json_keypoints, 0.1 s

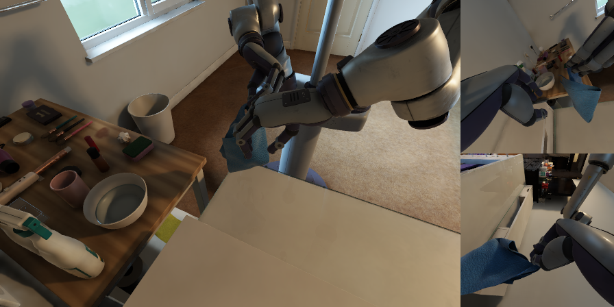R 531 -8 1047, 84 7 -54, 3 99 16, 0, tips 15 44 137, 22 52 137, 5 53 139, -12 52 134. L 631 58 1044, 7 -25 -97, -44 86 -25, 31, tips 17 -27 137, 25 -75 139, 5 -73 138, -14 -74 134. Camera 924 191 1358, -56 -40 -73, -54 84 -5
{"right": {"points": [430.0, -15.5, 1111.9, 530.3, -17.5, 1045.3, 530.9, 2.2, 1048.5], "thumb": [15.4, 44.5, 136.6], "index": [22.5, 52.1, 137.1], "middle": [5.5, 53.4, 138.7], "ring": [-11.9, 52.3, 133.6]}, "left": {"points": [622.7, 87.9, 1160.5, 620.1, 80.1, 1038.1, 642.6, 36.5, 1050.9], "thumb": [16.6, -27.1, 136.8], "index": [24.6, -75.1, 138.6], "middle": [5.5, -73.4, 138.0], "ring": [-13.9, -74.3, 134.3]}}

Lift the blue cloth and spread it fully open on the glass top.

{"right": {"points": [442.6, -25.8, 1132.5, 534.6, -27.8, 1054.9, 536.7, -8.5, 1059.5], "thumb": [20.2, 74.1, 123.0], "index": [20.7, 35.2, 129.2], "middle": [5.5, 43.1, 133.1], "ring": [-12.4, 53.0, 133.6]}, "left": {"points": [626.9, 117.7, 1157.5, 613.0, 91.9, 1037.8, 642.3, 47.5, 1057.4], "thumb": [16.6, -24.3, 136.9], "index": [24.9, -77.6, 138.1], "middle": [5.5, -77.7, 137.8], "ring": [-14.1, -78.0, 133.5]}}
